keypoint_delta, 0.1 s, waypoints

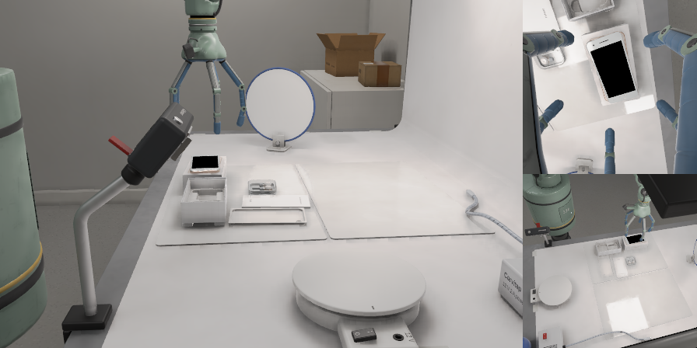R -126 216 1112, -1 100 0, -39 -1 92, 138, tips 0 -77 192, 70 -23 192, 43 60 192, -43 60 192, -70 -23 192. Camera 368, 0 29 96, 100 1 0

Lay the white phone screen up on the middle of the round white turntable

R491544478465499493537501504t500502500i500500499m500500499r500500499l500500499
